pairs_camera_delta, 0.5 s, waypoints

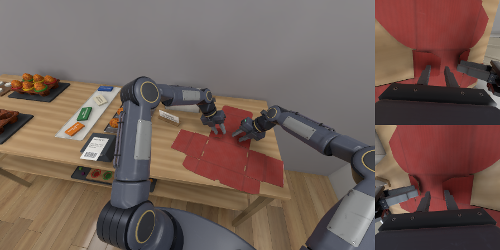R 255 60 788, -46 44 77, 80 58 15, 35. L 169 34 812, 46 71 53, 80 -8 -59, 35. Base. Camera 1528, 0 -66 -75

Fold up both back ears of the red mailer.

R: position x=-2 y=+5 z=+5 rotation rx=+0.4 ry=+0.0 rz=+0.0 grip=-1 | L: position x=+1 y=+5 z=+5 rotation rx=-0.1 ry=+0.0 rz=-0.1 | base forward=+0 left=+0 turn_left=+0.0
